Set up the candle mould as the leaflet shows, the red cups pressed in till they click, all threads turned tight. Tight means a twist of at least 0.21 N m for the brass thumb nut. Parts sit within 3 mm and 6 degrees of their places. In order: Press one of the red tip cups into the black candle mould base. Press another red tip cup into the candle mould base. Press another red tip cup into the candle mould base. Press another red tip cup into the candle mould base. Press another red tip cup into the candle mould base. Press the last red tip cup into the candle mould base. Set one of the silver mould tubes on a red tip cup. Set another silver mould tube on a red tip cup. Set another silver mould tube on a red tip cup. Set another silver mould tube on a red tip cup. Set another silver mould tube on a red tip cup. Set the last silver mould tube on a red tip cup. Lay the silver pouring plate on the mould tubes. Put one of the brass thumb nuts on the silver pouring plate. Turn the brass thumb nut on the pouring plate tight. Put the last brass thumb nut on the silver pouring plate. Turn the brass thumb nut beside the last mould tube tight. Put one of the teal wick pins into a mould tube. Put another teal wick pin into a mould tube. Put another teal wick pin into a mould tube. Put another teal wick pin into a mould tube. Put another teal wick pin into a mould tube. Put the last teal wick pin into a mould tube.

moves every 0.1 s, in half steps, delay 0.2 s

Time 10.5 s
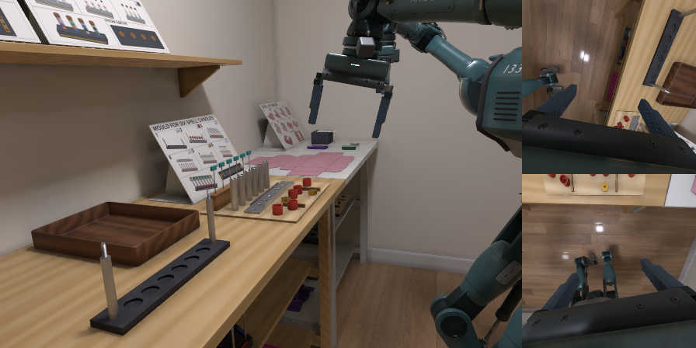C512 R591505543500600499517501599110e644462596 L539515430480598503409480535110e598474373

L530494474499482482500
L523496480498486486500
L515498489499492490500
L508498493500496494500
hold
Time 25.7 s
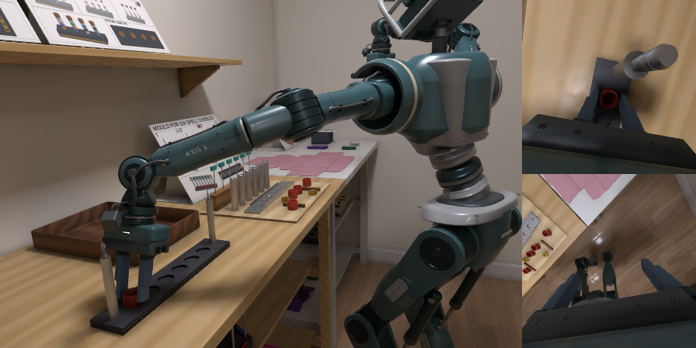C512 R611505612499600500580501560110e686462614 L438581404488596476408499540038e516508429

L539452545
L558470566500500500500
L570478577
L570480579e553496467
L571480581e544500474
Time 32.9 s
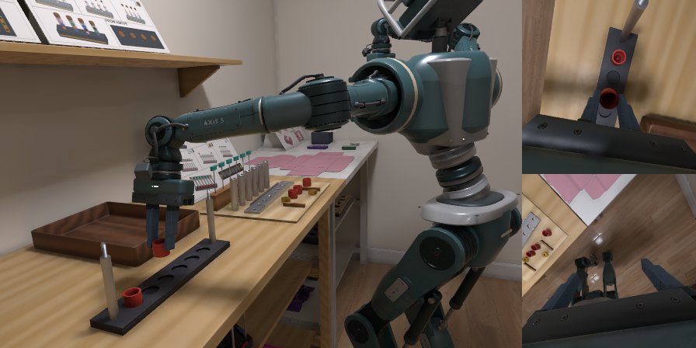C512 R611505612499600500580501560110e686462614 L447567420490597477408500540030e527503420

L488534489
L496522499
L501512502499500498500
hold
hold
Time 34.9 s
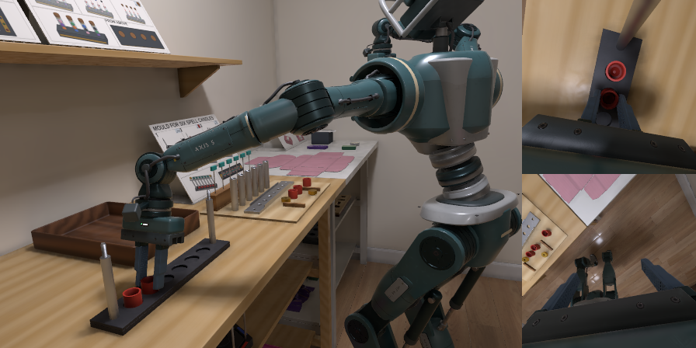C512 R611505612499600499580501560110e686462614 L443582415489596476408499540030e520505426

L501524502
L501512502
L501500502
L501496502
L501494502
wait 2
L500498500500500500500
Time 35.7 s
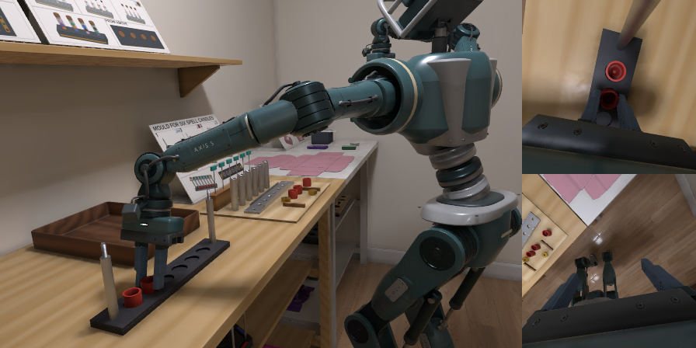C512 R610504612499600500580501560110e686462614 L443582415490597476408500540030e520505425

hold
hold
hold
L500500500
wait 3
L500500500500500500510
L500500500500500500507
hold
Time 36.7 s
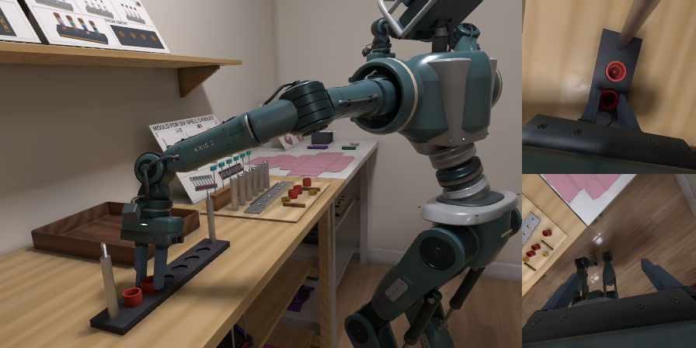C512 R611505612499600500580501560110e686462614 L443582415489597476408500540030e520505425

hold
L501494504500500500510
L507468515
L516444531
L528448558
L538464584
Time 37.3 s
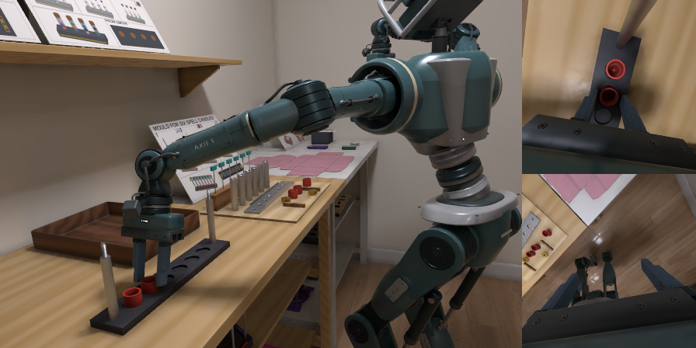C512 R610505612499600500580501560110e686462614 L443579417489597476408500540046e521504424

L542472596
L544472595e510500493
L544476595e500504500
L542480598e495502504
L545486599
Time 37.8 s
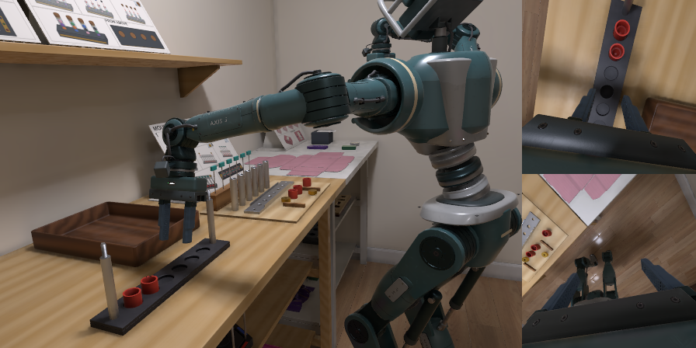C512 R611505612499600500580501560110e686462614 L453568438489596476408500540047e527502420

L545490599
L545494599
L545496599
L545496599502500499500
L543494600
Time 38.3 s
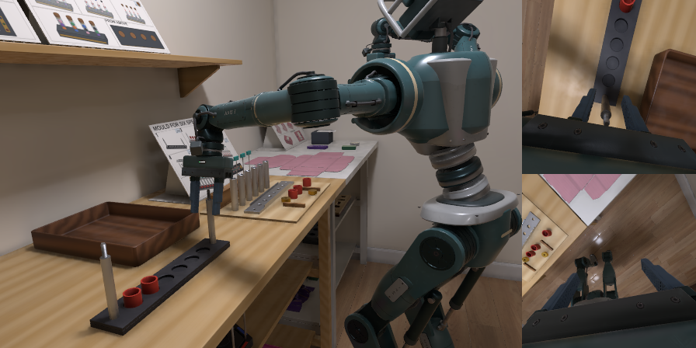C512 R611505612499600500580501560110e686462614 L466564466489596476408500540047e522502424

L542494598
L545496599
L547498599
L548498596500500500503
L552500595
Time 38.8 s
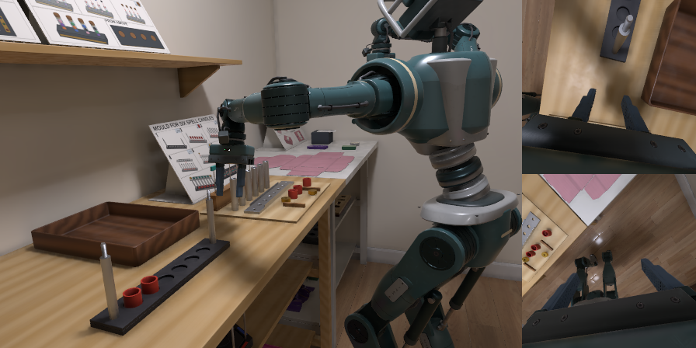C512 R611505612499600500580501560110e686462614 L478562494489597476408500540047e510503436

L554502594e458506580
L557506591e461500585
L562510588e469504589
L566512584
L568514584
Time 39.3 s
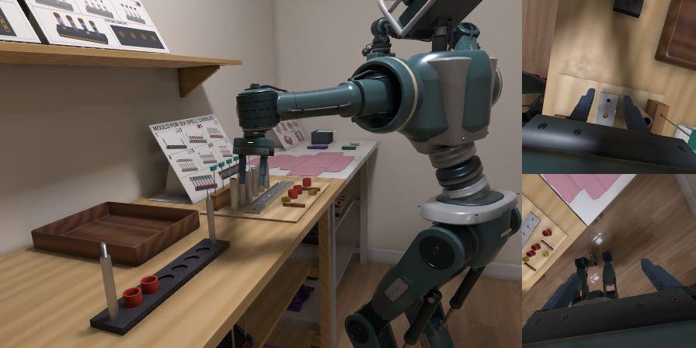C512 R610505612499600500580501560110e686462614 L492562520489596476408500540050e498506458

L568516580502500499500
L572518578
L569518575
L563520569
L547526551e510510566
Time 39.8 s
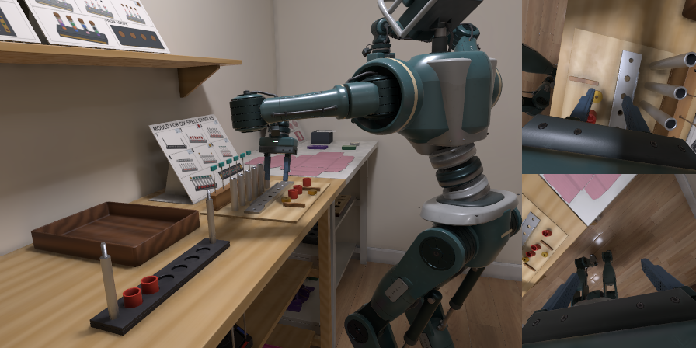C512 R610505612499600500580501560110e686462614 L511566543489596476408499540050e493510485

L531532532
L515528514
L503522503
hold
hold
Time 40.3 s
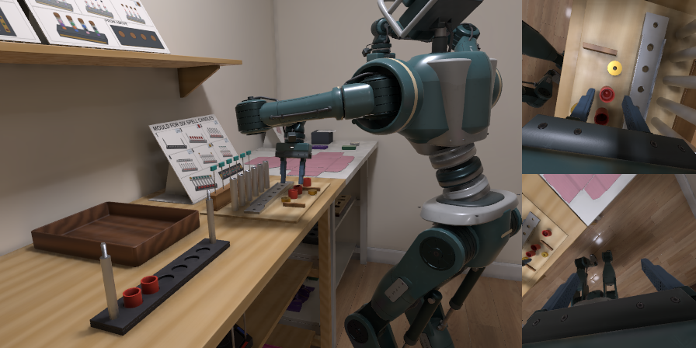C512 R611505612499600500580501560110e686462614 L523573555489596476408499540050e495513501

L500500500
hold
L500504500
L502514499500502500500
L502526499499502498490
L501530498
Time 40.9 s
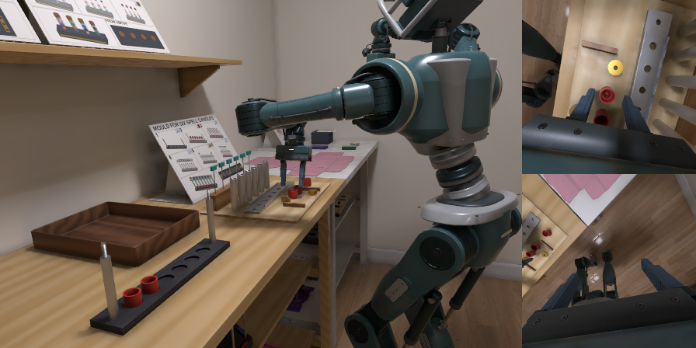C512 R611505612499600500580501560110e686462614 L522575555489597476408499540050e495514501

L501524498
L500512500
hold
hold
L500500500500500500479
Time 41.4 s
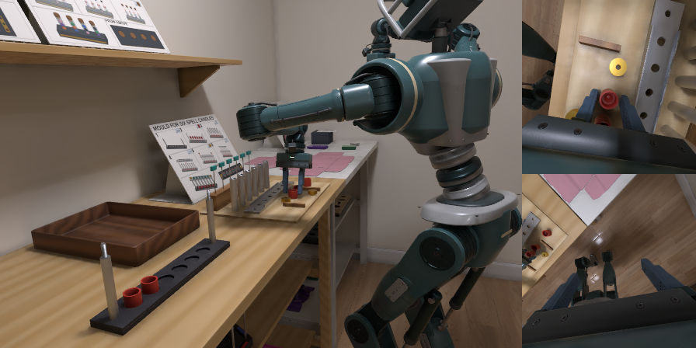C512 R611505612499600500580501560110e686462614 L523581555490597476409500541040e496517501

hold
hold
hold
hold
hold
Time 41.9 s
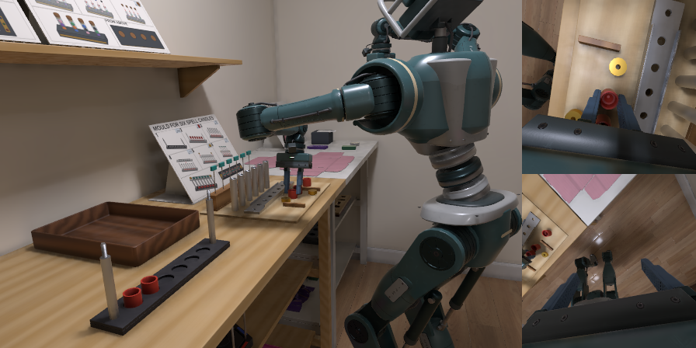C512 R611505612499600500580501560110e686462614 L523581555490597476409500541030e496517501

L498468494
L491440484
L471442454
L454458424
L448466411
L447468409
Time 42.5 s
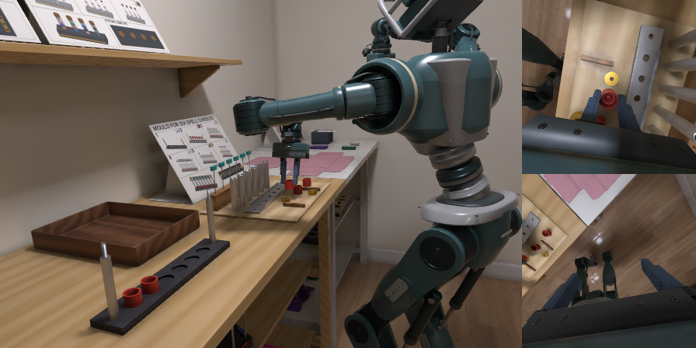C512 R611505612499600500580501560110e686462614 L518571548490597477409500541030e494513494

L445468410
L445468410
L447468409
L447468409
L445468410
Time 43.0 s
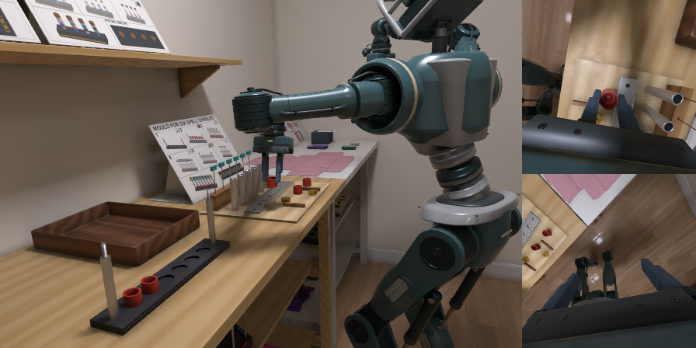C512 R610505612499600500580501560110e686462614 L504562522490597477409500541030e496507464

L446468412
L448468411
L445468410
L445468410e548500439
L446468412e545504449
